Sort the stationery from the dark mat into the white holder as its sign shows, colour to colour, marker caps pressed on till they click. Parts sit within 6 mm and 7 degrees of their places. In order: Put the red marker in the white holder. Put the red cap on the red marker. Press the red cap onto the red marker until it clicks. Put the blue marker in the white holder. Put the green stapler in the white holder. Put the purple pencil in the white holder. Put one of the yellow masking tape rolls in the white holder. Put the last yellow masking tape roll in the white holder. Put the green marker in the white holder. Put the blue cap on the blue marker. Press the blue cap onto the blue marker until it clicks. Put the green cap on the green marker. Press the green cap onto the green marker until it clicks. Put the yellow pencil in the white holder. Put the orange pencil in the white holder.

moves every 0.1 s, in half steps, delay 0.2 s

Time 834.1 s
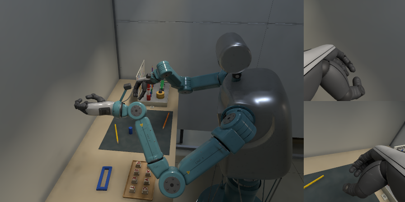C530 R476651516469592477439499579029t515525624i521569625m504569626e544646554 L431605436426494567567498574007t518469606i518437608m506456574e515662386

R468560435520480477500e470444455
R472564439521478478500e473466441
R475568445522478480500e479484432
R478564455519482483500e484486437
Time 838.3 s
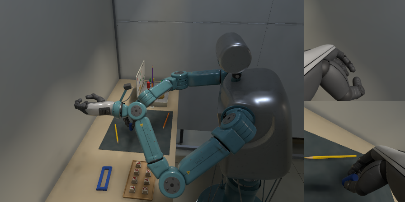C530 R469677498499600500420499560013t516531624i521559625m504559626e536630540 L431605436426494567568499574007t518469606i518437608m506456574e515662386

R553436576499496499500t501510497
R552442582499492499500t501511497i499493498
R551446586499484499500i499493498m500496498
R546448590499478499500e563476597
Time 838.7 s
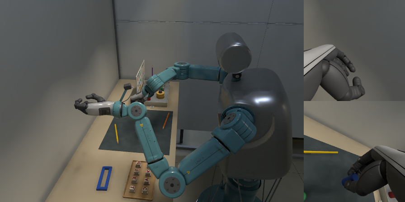C530 R480664513499600499418500558012t515532624i521559625m504559626e542625559 L431605436426494567568499574007t518469606i518437608m506456574e515662386

R542452594499474499500e573476596
R539454597500472500500e580482589
R534460601497474500500e585496580
R530462602497474500500e588502568
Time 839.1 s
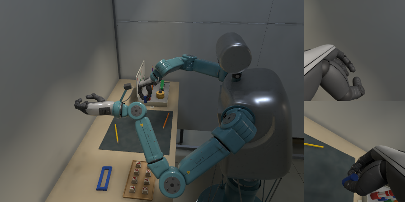C530 R489654532499600498409500542012t515532624i521558625m503559625e557620579 L431605436426494567568498574007t518469606i518437608m506456574e515662386

R524466605497474500500
R518470607497474500500
R513476610499474499500
R505480611500472500500
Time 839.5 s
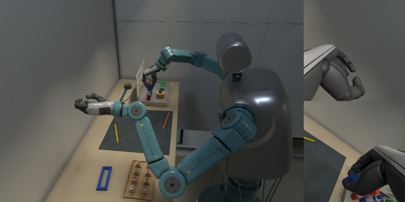C530 R494646554500600496403501524012t515532624i521558625m503559625e575621592 L431605436426494567568499574007t518469606i518437608m506456574e515662386

R498486612499472501500
R493496611497474500500
R485510600499476499500
R482520581500478500500
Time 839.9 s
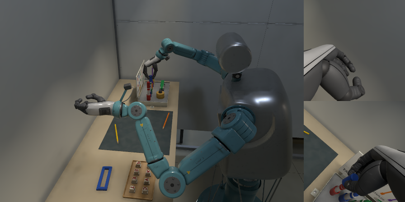C530 R494643578501600494400501505012t515532624i521558625m503559625e583621596 L431605436426494567568499574007t518469606i518437608m506456574e515662386

R488516546
R496506517501496501500
hold
hold
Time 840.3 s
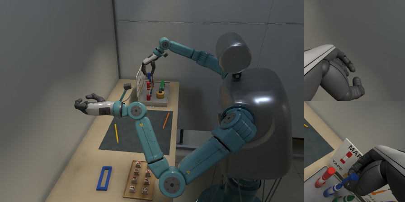C530 R491646589501600493400501495012t515532624i521558625m503559625e582623595 L431605436426494567568499574007t518469606i518437608m506456574e515662386

hold
R500512497506500497500
R503520494510500496500
R502522496507500496500
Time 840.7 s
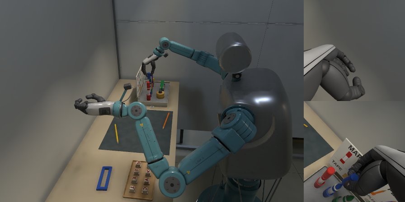C530 R491647589501600495400501494012t515532624i521558625m503559625e582623595 L431605436426494567568499574007t518469606i518437608m506456574e515662386

R500518497
R500514500
R500514500
R500518500
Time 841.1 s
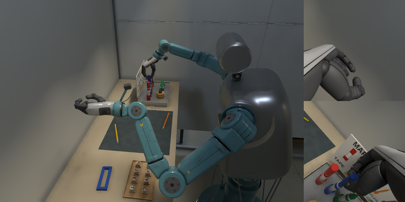C530 R492651588503600498400503495012t515532624i521558625m503559625e582624595 L431605436426494567568498574007t518469606i518437608m506456574e515662386

R500524500e508502503
R500526500t500510497
R500520500
R500512500
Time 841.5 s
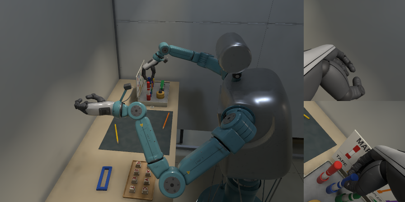C530 R492655588503600498400503495012t515532624i521558625m503559625e583625596 L431605436426494567568498574007t518469606i518437608m506456574e515662386

hold
hold
hold
Rt500505499i500496499m501498499
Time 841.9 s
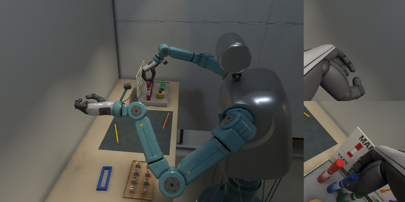C530 R492657588503600498400503495012t515532624i521558625m503559625e584625596 L431605436426494567568499574007t518469606i518437608m506456574e515662386

Rt501500500i500499500m500499500
R500500500t500499500i500501500m500501500
Rt500499500i500502500m500502500
Rt500499500i500503500m500503500
Rt500498500i500503500m500503500
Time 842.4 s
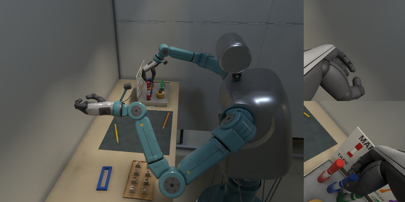C530 R492657589503600498400503495016t515530624i521560626m504560626e584625596 L431605436426494567568499574007t518469606i518437608m506456574e515662386

Rt500492500i500509500m500509500
Rt500494500
Rt500497500
hold
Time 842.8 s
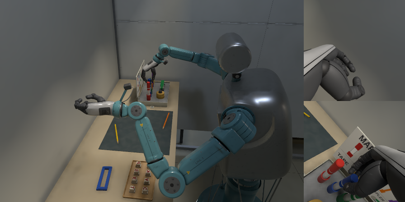C530 R492657588503600498400503495029t515524624i521567626m504568625e584625596 L431605436426494567568499574007t518469606i518437608m506456574e515662386

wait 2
R500498500
R500496500
R500490500
R503480500501500501500
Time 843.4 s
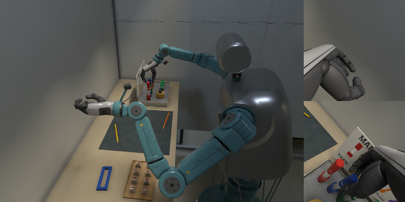C530 R492657589503600498400503495031t515524624i521570626m504570626e584625596 L431605436426494567568499574007t518469606i518437608m506456574e515662386

R504470502503500503500
R507468502504500504500
R512474505
R524484508
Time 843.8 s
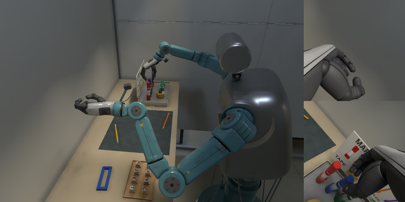C530 R492651589501600500400501495031t515524624i521570626m504570626e584624596 L431605436426494567568499574007t518469606i518437608m506456574e515662386

R526496511
R521508508
R512516505
R507524502
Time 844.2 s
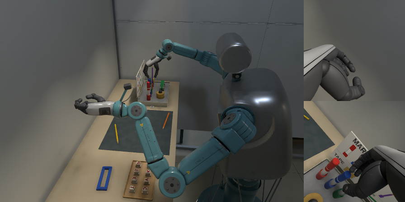C530 R497650591500600501400501495031t515524624i521570626m504570626e589623598 L431605436426494567568499574007t518469606i518437608m506456574e515662386

R504528502
R504536504i500501500
R504540504
Ri500504501
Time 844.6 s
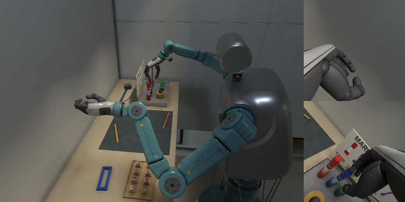C530 R498651591498600500400498494030t515524624i521567624m504570626e591625598 L431605436426493567568499574007t518469606i518437608m506456574e515662386

R504538504
Ri500505502
R503528503
R501512501i500506503
R499500501
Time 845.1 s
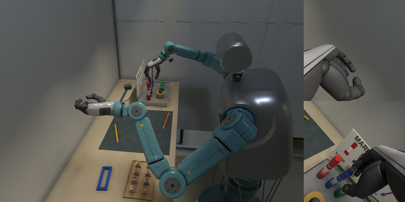C530 R498652591497600500400497495030t515524624i521567624m504570626e591625598 L431605436426494567568498574007t518469606i518437608m506456574e515662386

R494492500
R485490495
R472494487i500500499
R471508486i500497499
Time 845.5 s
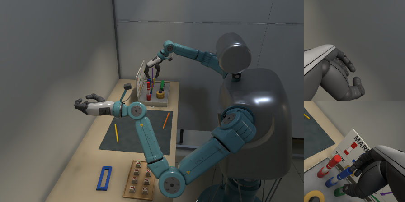C530 R497651591500600500400500495033t515524624i521573627m504570626e588624598 L431605436426494567568498574007t518469606i518437608m506456574e515662386

R481524493i500497499
R493532498
R499530499
R500524500
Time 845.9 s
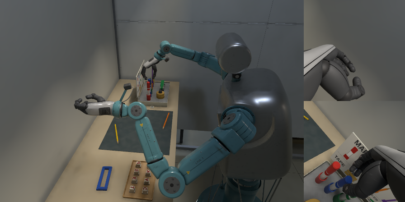C530 R492653589501600500400501495031t515524624i521570626m504570626e585625596 L431605436426494567568499574007t518469606i518437608m506456574e515662386

hold
hold
hold
hold
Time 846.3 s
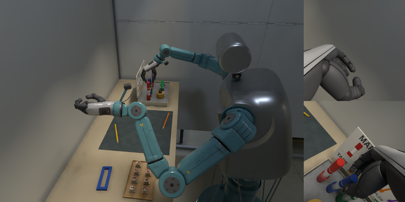C530 R492657589501600500400501494031t515524624i521570626m504570626e585627596 L431605436426494567568499574007t518469606i518437608m506456574e515662386

hold
hold
hold
hold
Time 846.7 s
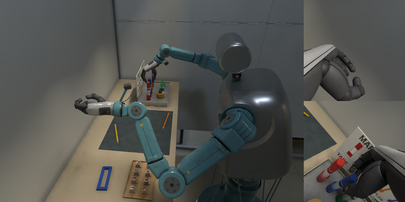C530 R492657589501600500400501494031t515524624i521570626m504570626e585627596 L431605436426494567568499574007t518469606i518437608m506456574e515662386

Rt500504500i500495500m500495500
Rt500505500i500494500
Ri500494500m500494500
Rt500504500i500494500m500494500
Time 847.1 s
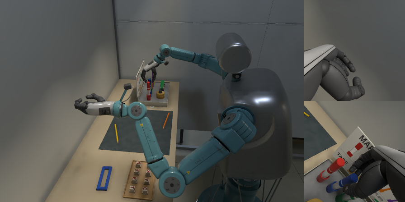C530 R492657589501600500400501495027t515526624i521568626m504568626e585627596 L431605436426494567568499574007t518469606i518437608m506456574e515662386

Rt500504500i500494500m500494500
Rt500504500i500494500m500494500
Rt500504500i500494500m500494500
Rt500502499i500498499m501499499
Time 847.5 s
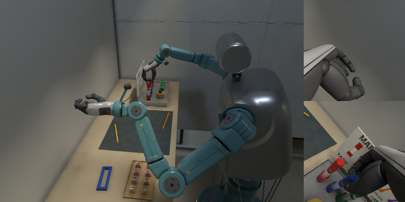C530 R492657589501600500400501495015t515530625i521560626m504561626e585627596 L431605436426494567568499574007t518469606i518437608m506456574e515662386

Rt500506498i500496498m501499498
Rt501511497i499495497m501498498
Rt501512497i499493498m500497499
R500496500m500496499
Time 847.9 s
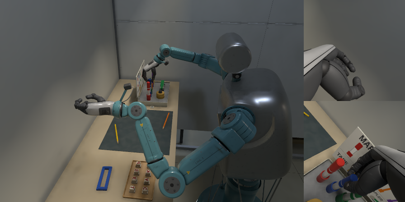C530 R492657589501600500400501495013t515531624i522558625m504560625e585627596 L431605436426494567568499574007t518469606i518437608m506456574e515662386

R500492500t501510497
R500490500
R500492500e501488501
Re500494500
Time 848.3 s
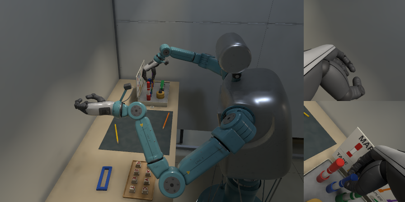C530 R492656589501600500400501495012t515532624i521559626m504559626e585626596 L431605436426494567568499574007t518469606i518437608m506456574e515662386

hold
hold
hold
R500506500
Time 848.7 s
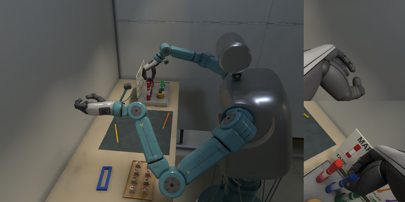C530 R492655589501600500400501495012t515532624i521558626m504559626e585625596 L431605436426494567568499574007t518469606i518437608m506456574e515662386

R500508500
R500508500
R500506500
hold
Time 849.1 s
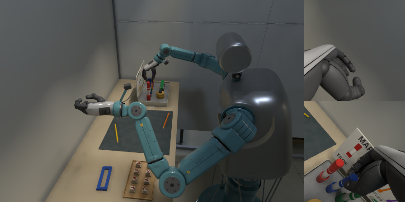C530 R492656589501600500400501494012t515532624i521558626m504559626e585626596 L431605436426494567568498574007t518469606i518437608m506456574e515662386

hold
hold
Rt501505499i500496499m500498499
Rt500499500i500499500m500499500
Ri500501500m500501500
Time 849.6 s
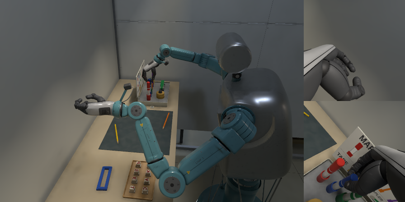C530 R492657589501600500400501495013t515531624i521559626m504559626e585626596 L431605436426494567568498574007t518469606i518437608m506456574e515662386

Rt500499500i500502500m500502500
Rt500499500i500503500m500503500
Rt500498500i500503500m500503500
Rt500492500i500510500m500509500
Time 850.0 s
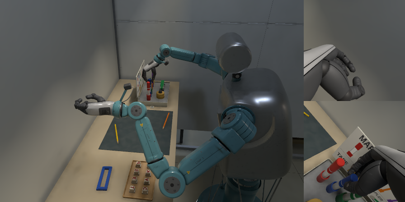C530 R492657589501600500400501495017t515529624i521561626m504561626e585626596 L431605436426494567568499574007t518469606i518437608m506456574e515662386

Rt500494500
Rt500497500i500506500
hold
hold
